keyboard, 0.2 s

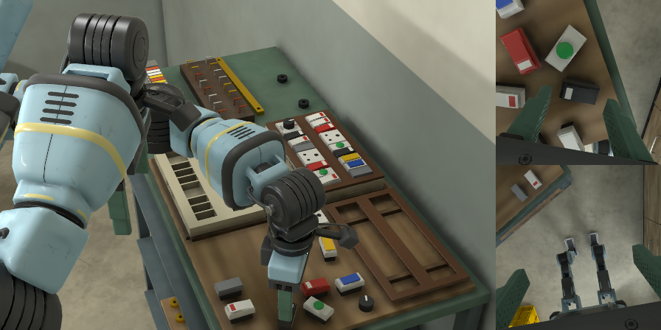R -156 575 701, 0 100 0, -7 0 -100, 110. L 54 862 782, 0 100 0, -26 0 -97, 56. Base. Camera 934, -1 60 80, 100 2 0

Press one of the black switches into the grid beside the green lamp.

L> a2 f15 s1
